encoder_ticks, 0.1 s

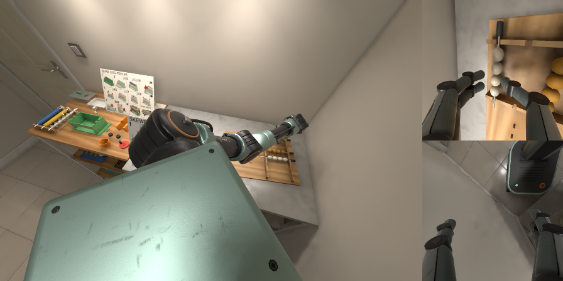R joints -34 6 136 -1 -103 -90, 224 -278 905, -3 -12 -99, -7 99 -11, 126, tips 0 -75 146, 12 74 147, -12 74 147. L joints 43 8 44 -15 -72 55, 678 404 918, 24 37 -90, -49 -75 -44, 27, tips 0 23 146, 12 -22 147, -12 -22 147. Torso joints 836. Base. Head 66 52. Camera 83 68 1590, 25 56 -79, 91 -41 0
1656,2120,3595,2032,872,1018,126,0,-75,146,12,74,147,-12,74,147,2539,2140,2547,1875,1233,2673,27,0,23,146,12,-22,147,-12,-22,147,836,0,0,2048,2797,2645

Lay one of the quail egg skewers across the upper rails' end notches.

1656,2121,3595,2033,872,1019,126,0,-75,146,12,74,147,-12,74,147,2573,2142,2442,1866,1305,2689,19,0,17,146,12,-17,147,-12,-17,147,835,0,0,2048,2795,2645
